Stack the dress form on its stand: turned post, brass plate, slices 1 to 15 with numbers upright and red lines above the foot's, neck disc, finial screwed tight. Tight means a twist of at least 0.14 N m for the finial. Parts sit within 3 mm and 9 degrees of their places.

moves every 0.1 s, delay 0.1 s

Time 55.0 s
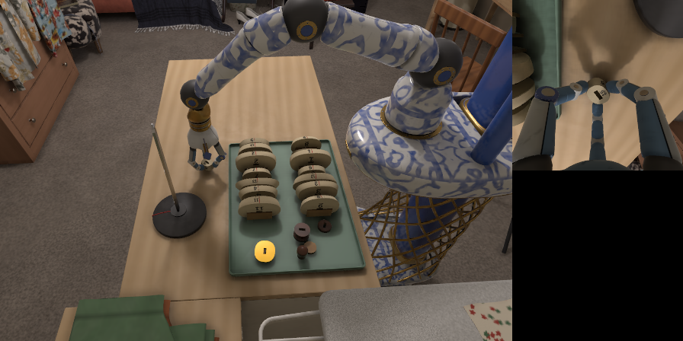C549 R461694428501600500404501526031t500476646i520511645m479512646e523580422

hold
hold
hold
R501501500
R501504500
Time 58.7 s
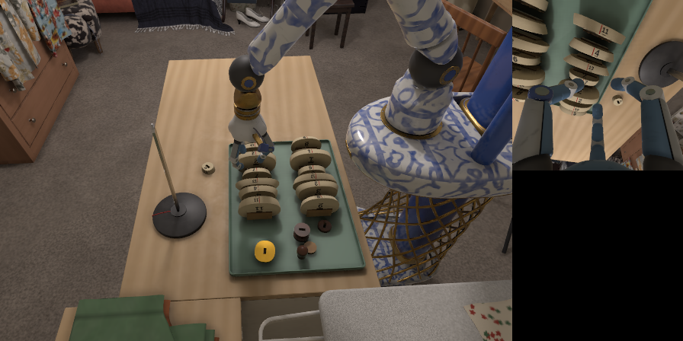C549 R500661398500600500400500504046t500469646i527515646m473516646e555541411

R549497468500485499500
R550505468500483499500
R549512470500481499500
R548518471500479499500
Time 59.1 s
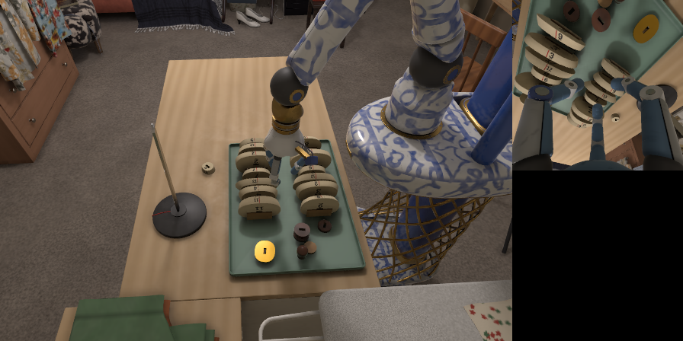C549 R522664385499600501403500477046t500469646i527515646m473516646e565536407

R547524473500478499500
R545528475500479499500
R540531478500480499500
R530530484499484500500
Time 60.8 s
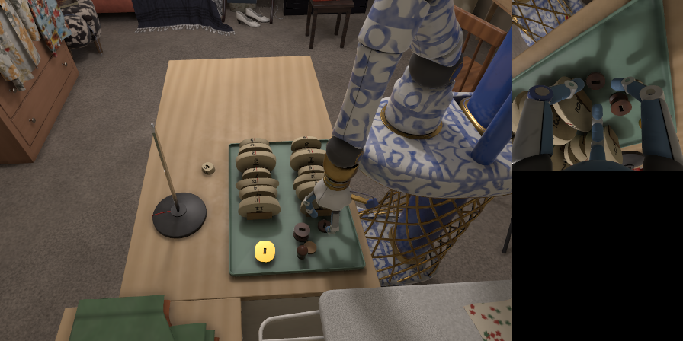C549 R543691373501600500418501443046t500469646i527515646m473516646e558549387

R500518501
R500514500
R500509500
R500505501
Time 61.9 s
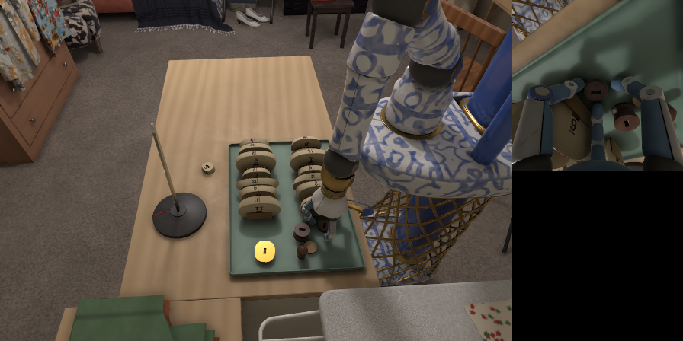C549 R543697373500600500418500443042t500473647i527515647m474515647e555554384

R501502500t500503499i495498499m504498499
Rt500505498i488494496m508496497
Rt500511495i482490491m514492492
R500502502t500514494i478487489m519489490
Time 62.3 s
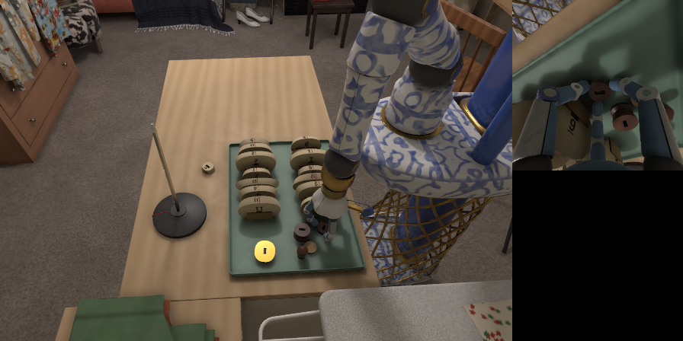C549 R543697373500600500418500443032t500478646i524514647m480512646e554554384

hold
Rm517491491
R500500502
hold
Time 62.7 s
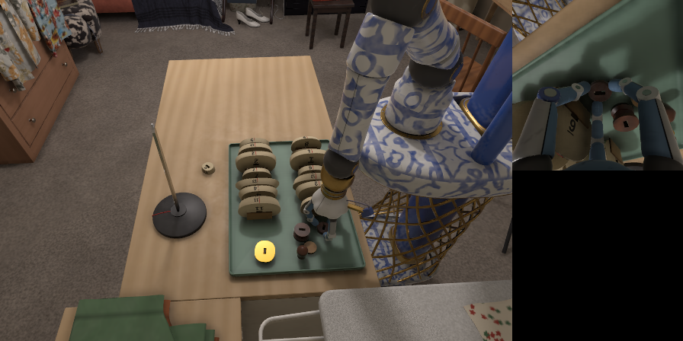C549 R543697373500600500418500443031t500479646i524513646m480511646e554554384

hold
R500498500
R500496500
R500491500
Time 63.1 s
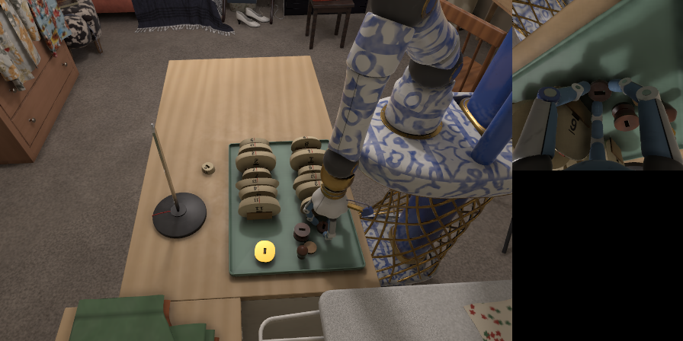C549 R543697373500600500418500443031t500479646i524513646m480511645e555554384

R499484500
R494474499500504500500
R485464497500509500500
R474460496500514500500
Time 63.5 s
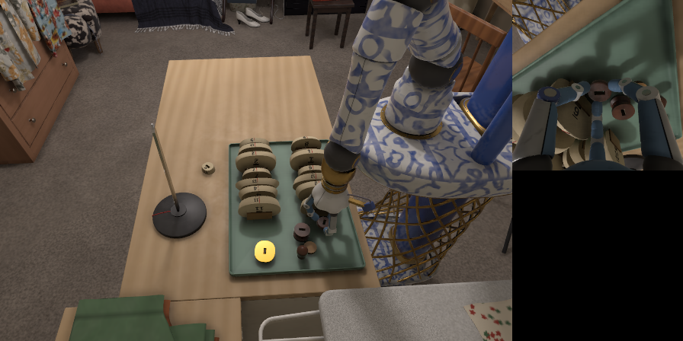C549 R541688373500600500416500447031t500479646i523513646m480511645e560546391

R464459495501520500500
R456461496501523500500
R452464501500522500500
R449470509500519500500
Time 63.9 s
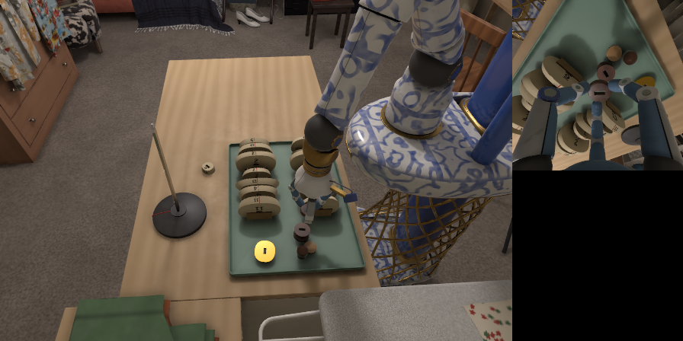C549 R523669372500600501403500477031t500479646i523513646m480511645e563540398

R448477518500515500500t500513494i480488491m517493492
R450486527500510500500
R452494535
R456502541500499500500
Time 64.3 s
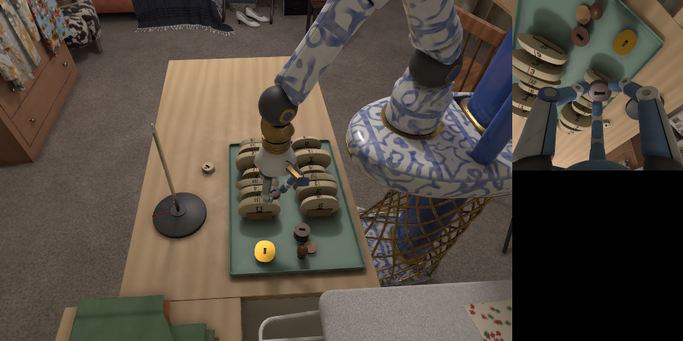C549 R503662380501600500400501492031t500479646i524513646m480511645e556543404

R460508545500495501500
R463511547500493501500
R467514548500491501500
R468517550500489501500
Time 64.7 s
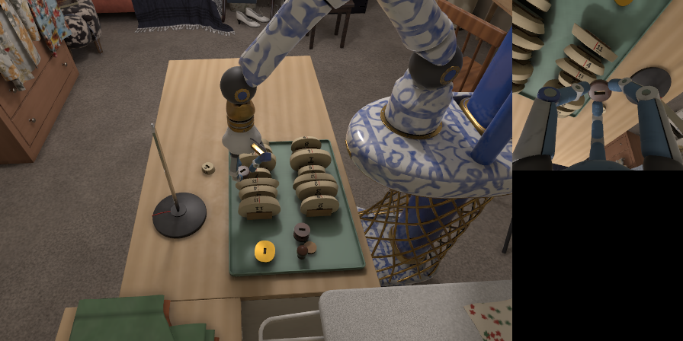C549 R486665400501600500401501484031t500479646i524513647m480511645e544550413

R470519550500488501500
R472520550500488501500
R473521550500487501500
R473521550500486501500
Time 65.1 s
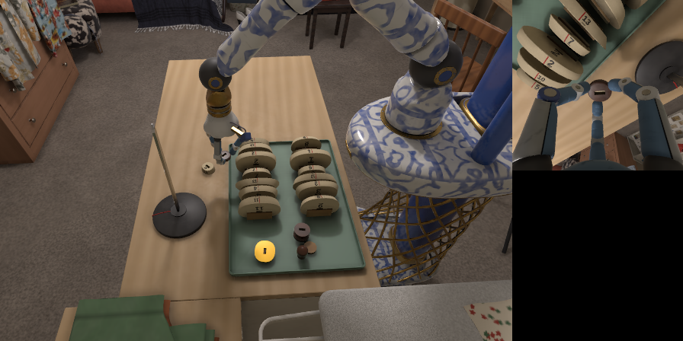C549 R473674422501600500406501467031t500479646i524513647m480511645e534560426

R473522550500486501500
R476523547501487501500
R480525539500489501500
R485526528500492501500
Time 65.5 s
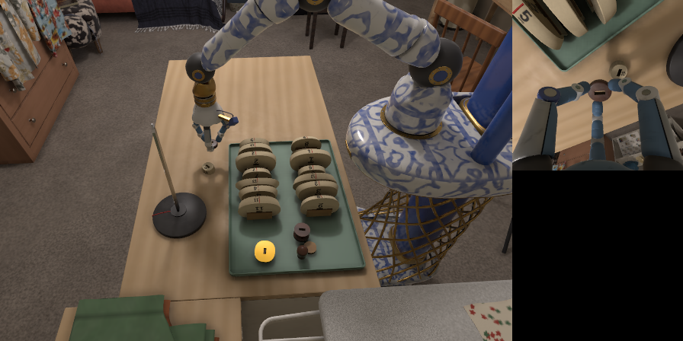C549 R462684443501600500415501448031t500479646i524513647m480511645e526575438

R492526515501496501500
R497520505
R499512500
R500505500500500501500
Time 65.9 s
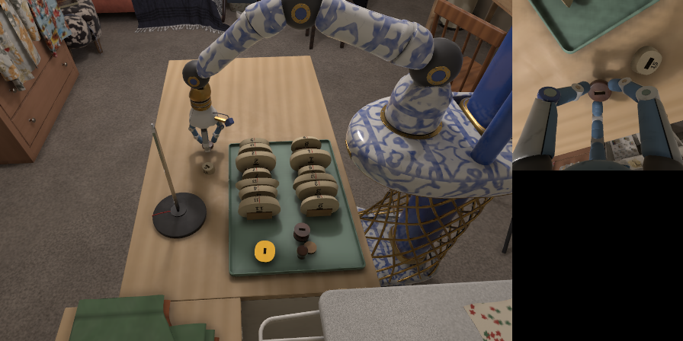C549 R459694449501600500418501443031t500479646i524513647m480511645e524583441

R500502500
hold
hold
hold
R500502499
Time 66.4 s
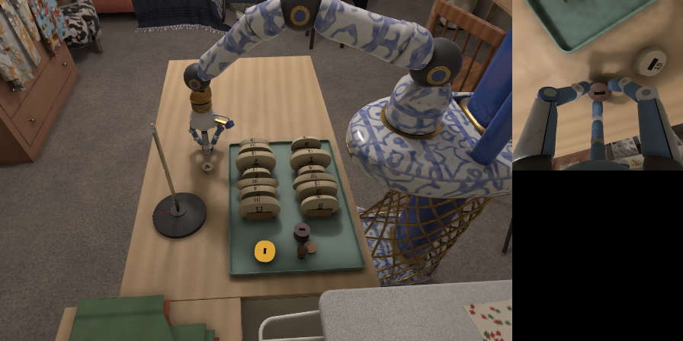C549 R459695449500600500418500443031t500479646i524513647m480511645e524583441

R500504500
R500506500
R501507500
R501506500
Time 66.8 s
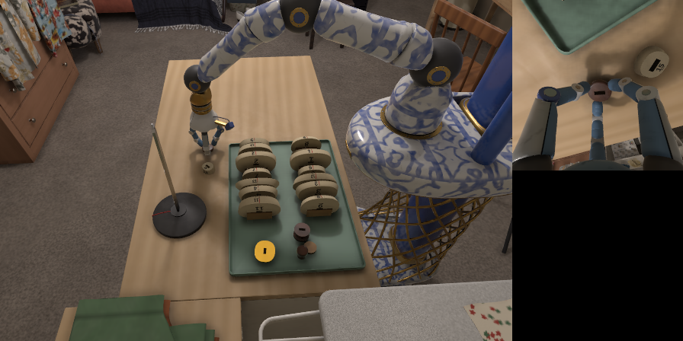C549 R459697449500600500418500443031t500479646i524513647m480511645e523585441

R500503500
R500501500t500514493i480488490
hold
R500500500m516491493
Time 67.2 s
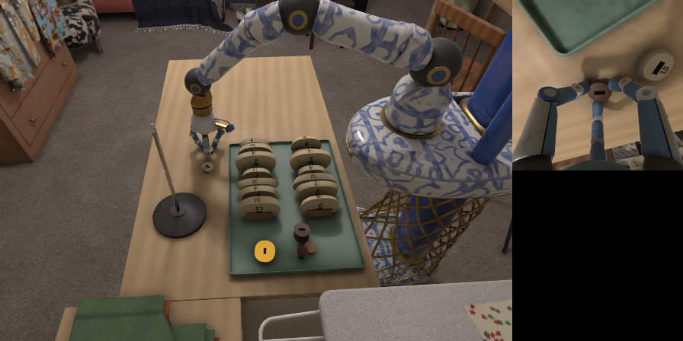C549 R459698449500600500418500443031t500479645i524513647m480511645e523585441

hold
Rt500510496i484490494m512493495
Rt500503498i495496498m505498498
Rt500499500i501500500m500501500
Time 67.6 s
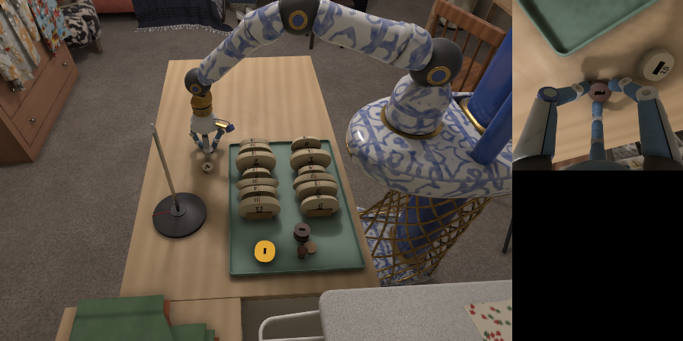C549 R459698449500600500418500443032t500479645i524513647m480511646e523585441

Ri501501500m499501500
Rt500498500i501501499
Rt500497500i501501499m498501499
Rt500495500i503502499m497502499
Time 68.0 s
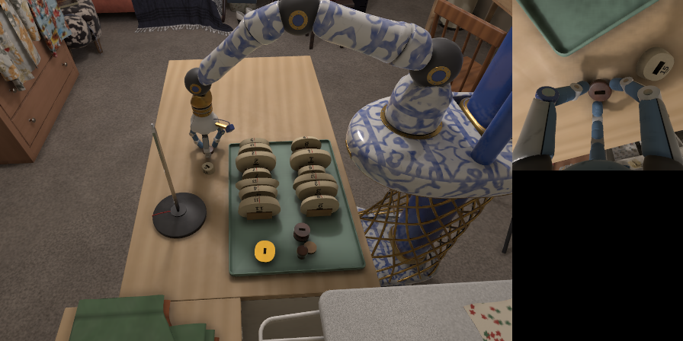C549 R459698449500600500418500443036t500476645i526514646m478512646e523586441

Ri503502500
Rt500496501i501501501m497502501
Rt500497501i499500501
Rm498501501
R500497500
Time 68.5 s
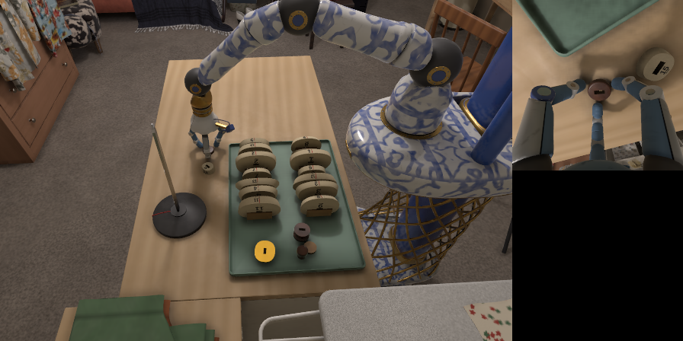C549 R459698449500600500418500443044t500471646i528516647m474515646e523586441

R500494500t500499500
R501487498t500499500
R503480494500499500500
R508474484500498500500
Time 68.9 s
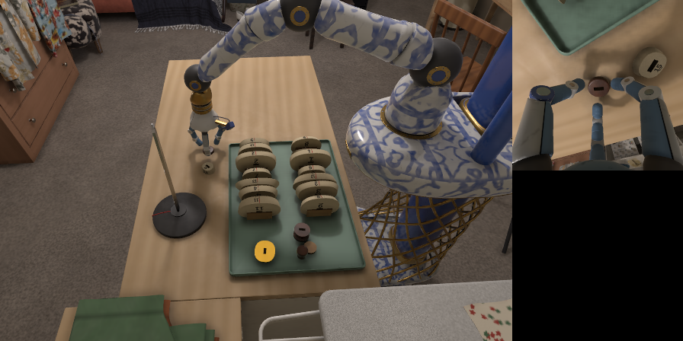C549 R460692447500600500418500443045t500470646i527515647m474515646e524581440

R514471474500497499500
R519470465500496499500
R523471458500495500500
R526472454500495500500
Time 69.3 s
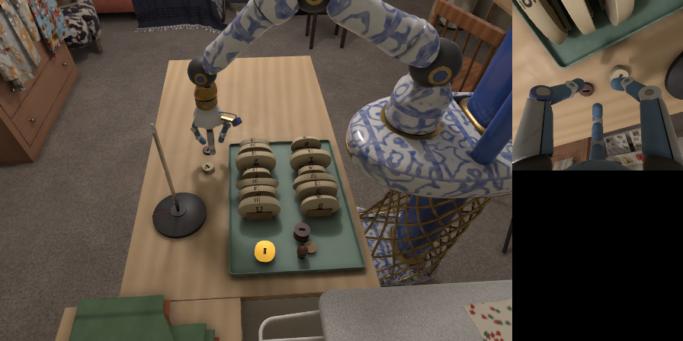C549 R467680434499600501421500438045t500469646i527515647m474515646e531566433

R526473454500495499500
R527475453500495498500
R528477453500495499500
R529480452499496499500
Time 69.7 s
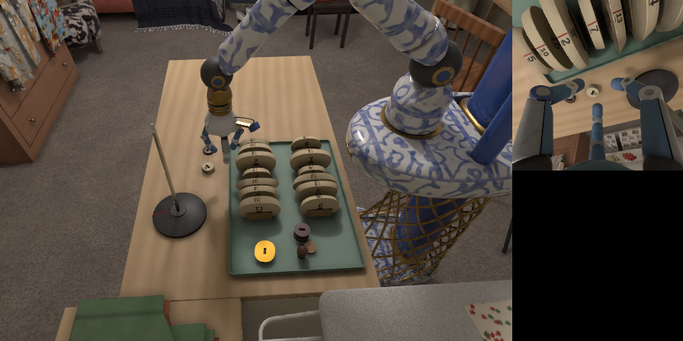C549 R479670413499600501426500433045t500469646i527515647m474515646e540553423

R530484452499496499500
R532488452500497499500
R533492453500498499500
R534497453500498499500
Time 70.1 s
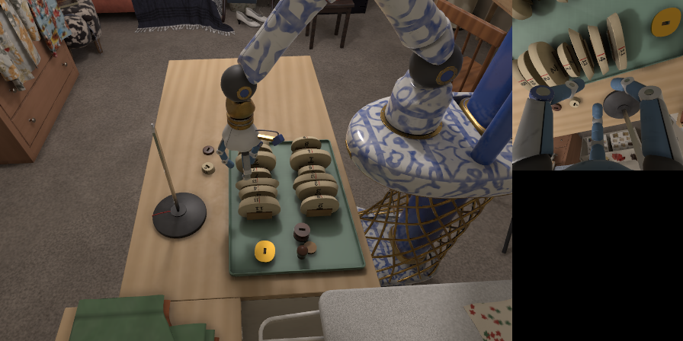C549 R493664392500600501429500429045t500469646i527515647m474515646e549546414

R535501454
R536505454
R537509456
R537513456
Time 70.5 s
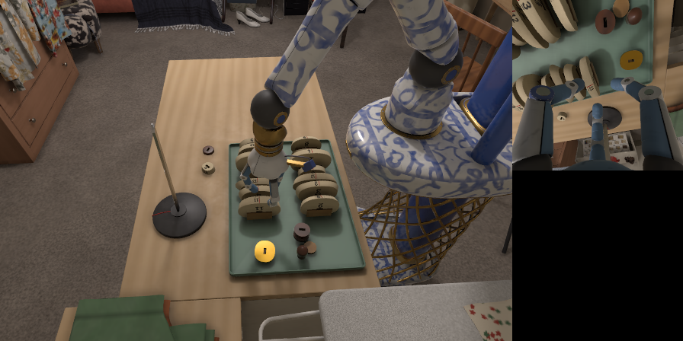C549 R508666373500600501430500429045t500469646i527515647m474515646e555544403

R537515458
R534518462
R529521468499501500500
R520523478
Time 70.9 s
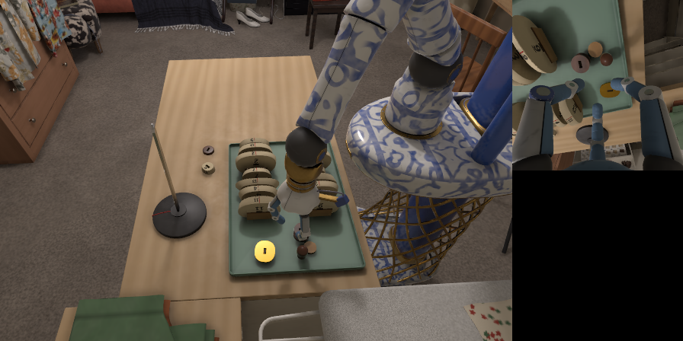C549 R523674356500600501429500429045t500469646i527515647m474515646e558547391

R511522488
R505516495
R501509499
R500504500
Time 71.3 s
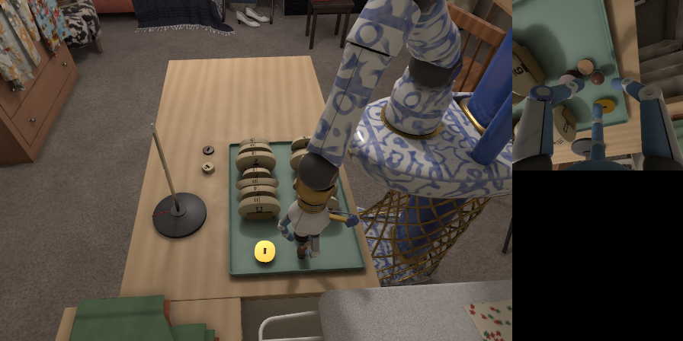C549 R526682353500600500429500429045t500469646i527515647m474515646e556551387

R500501500
hold
hold
R500504500
R500510500
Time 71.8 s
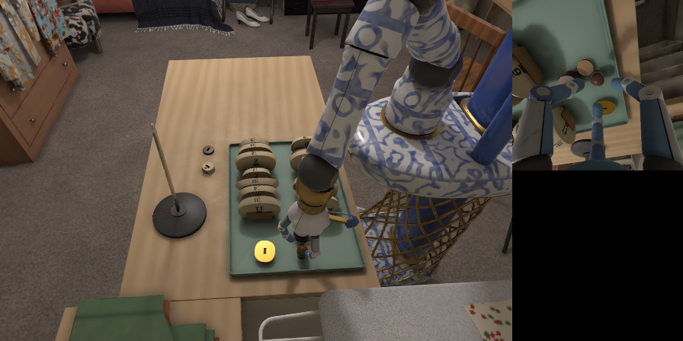C549 R526682353500600500429500429045t500469646i527515647m474515646e556552386

R501515500
R501518501
R500518501500501500500
R500516500
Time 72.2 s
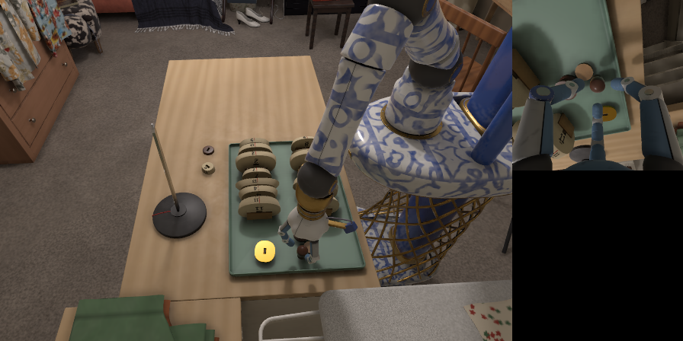C549 R526689353500600500429500429045t500469646i527515647m474515646e553556383

R500511500500500500500
R500507500
R500503500
hold
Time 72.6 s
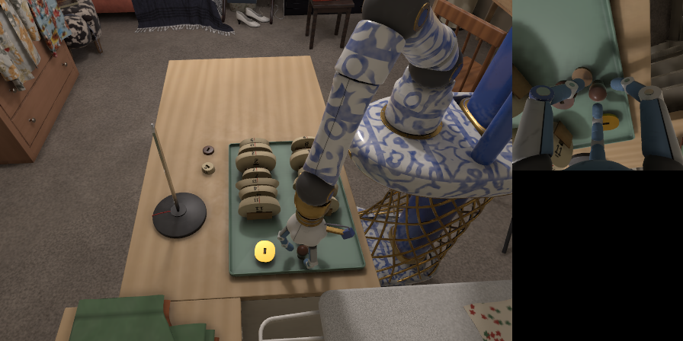C549 R526693353500600501429501430045t500469646i527515647m474515646e552559382

hold
hold
Rt500505500i494497499m504498500
Rt500511500i489494499m509495500
Rt500512500i489494499m510494500
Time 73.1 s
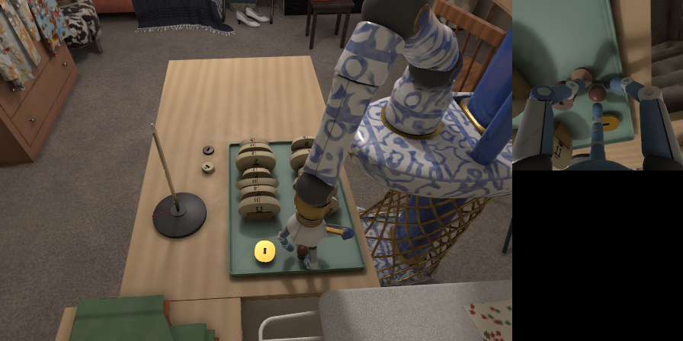C549 R526693353500600501429501430032t500477647i521512646m479512647e552559382

Rt500512500i490494500m510494500
Rt500501500i499499500m502499500
Rt500503498i495497497m505497497
Rt500506495i491495494m509495494
Rt500508495i489494494m510494494
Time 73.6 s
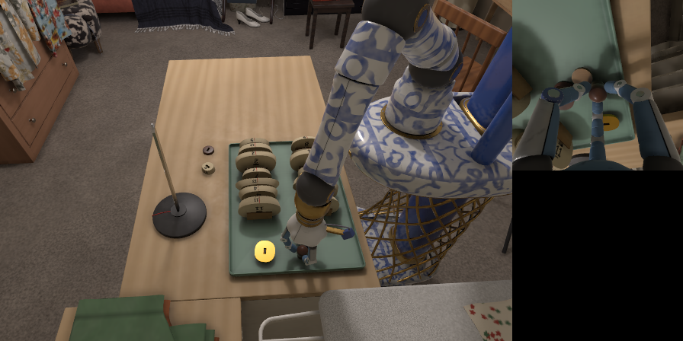C549 R526693353500600501429501430024t500480647i517510646m482510647e552559382

R500498500t500508496i490495495
R500493500i491495496m509495496
R499485502t500507498
R498476505
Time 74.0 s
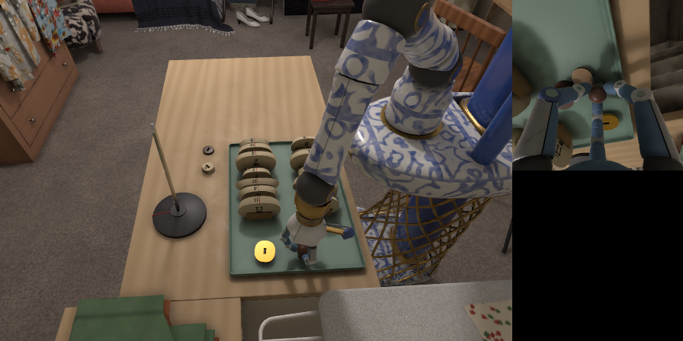C549 R526691353500600500429500430022t500481645i517509646m483510646e553557383

R494470514500499500500
R488469526500497500500
R482471537500496500500
R479474545500495499500
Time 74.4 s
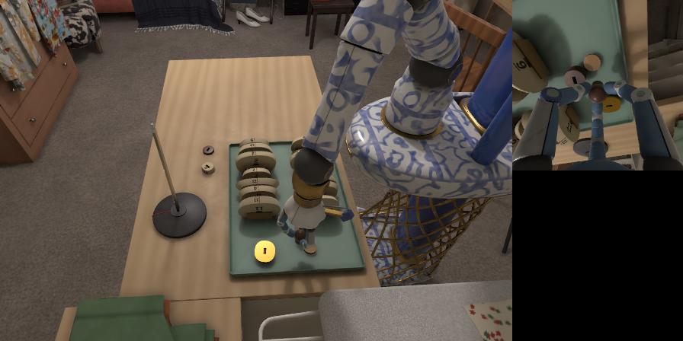C549 R521677363500600500432500427022t500481646i517509646m483510646e555547395

R477478549501495499500
R477480550501496500500
R476483550501497500500
R475485551500497500500e500494527
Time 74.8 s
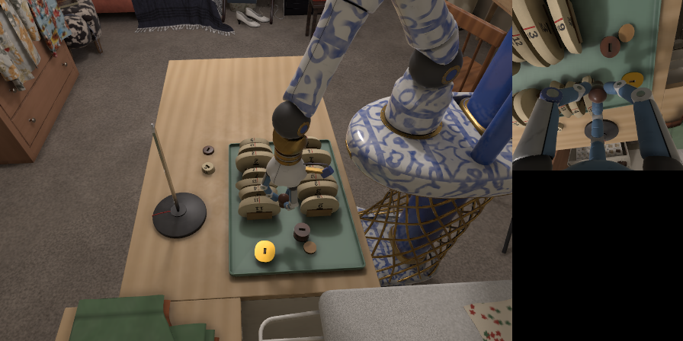C549 R513669382500600500436500423022t500481646i517509646m483510646e554542411

R474489552e498497526
R475492552501498500500
R474496553501499500500
R473500553
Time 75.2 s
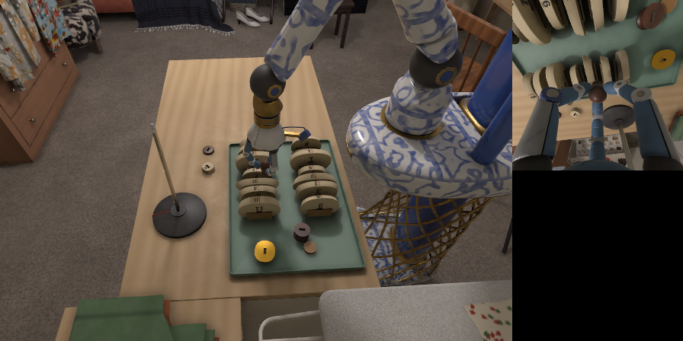C549 R500665408501600500439500421022t500481646i517509646m483510646e552542422

R473504552500501500500
R474507551500502500500
R474510552501503501500
R473513552501503501500
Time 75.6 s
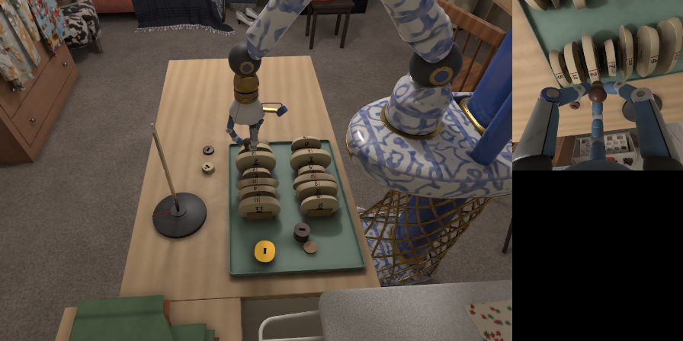C549 R489668430501600500437500423022t500481646i517509646m483510646e546547433

R473515550500503501500
R473517550500504501500
R474519549501504501500
R474520548501504501500
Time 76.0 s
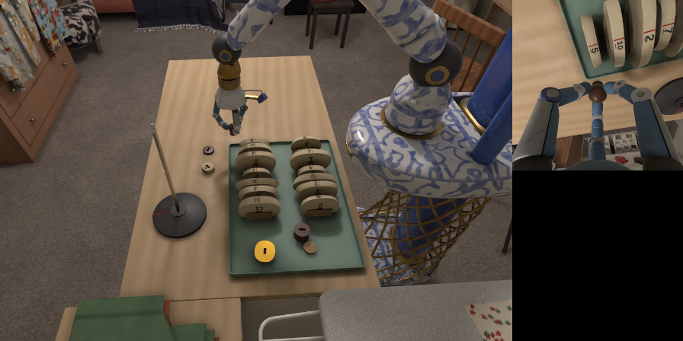C549 R478674450501600500433500426022t500481646i517509646m483510646e537559445

R477522544500504501500
R481524537500504501500
R486525525
R492524512501501501500
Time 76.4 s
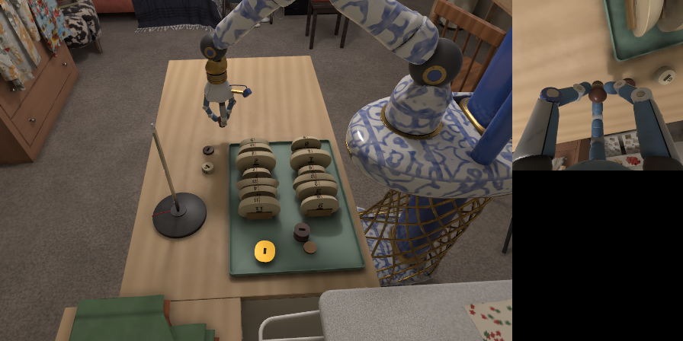C549 R469685468501600499429500429022t500481646i517509646m483510646e531573453

R497519504
R499512501
R500505500
hold
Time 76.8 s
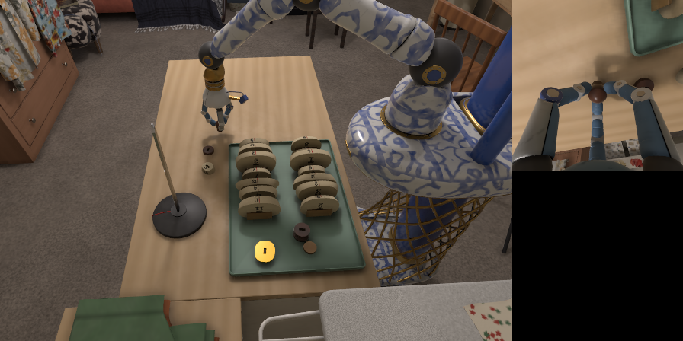C549 R468691470501600500429500430022t500481646i517509646m483510646e529578454

hold
hold
hold
R500502500
R500504500
